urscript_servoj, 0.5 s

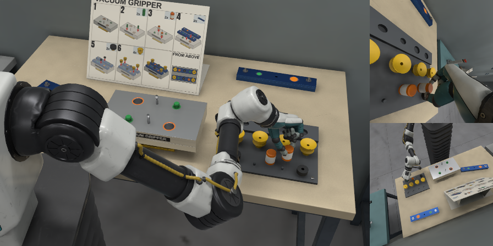R joints 3 44 83 1 -73 35, 379 -629 74, -30 -33 -89, 75 -66 0, 12, tips 15 28 124, 15 66 125, 7 44 64, -10 41 57, -21 41 52. Torso joints 434. Base. Camera -467 -394 938, 73 5 -68, 6 -100 -1
servoj([0.0522, 0.7604, 1.4493, 0.0126, -1.2719, 0.6158])
rq_move(224)
set_thumb([0.015, 0.028, 0.124])
set_index([0.015, 0.066, 0.125])
set_middle([0.007, 0.044, 0.064])
set_ring([-0.010, 0.041, 0.057])
set_little([-0.021, 0.041, 0.052])
set_torso([0.434])
set_base([0.000, 0.000, 0.0000])

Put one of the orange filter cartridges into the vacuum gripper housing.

servoj([-0.0778, 0.9842, 1.8339, 0.2496, -1.3627, 0.5573])
rq_move(255)
set_thumb([0.016, 0.043, 0.120])
set_index([0.017, 0.052, 0.121])
set_middle([0.007, 0.045, 0.063])
set_ring([-0.010, 0.042, 0.056])
set_little([-0.021, 0.041, 0.051])
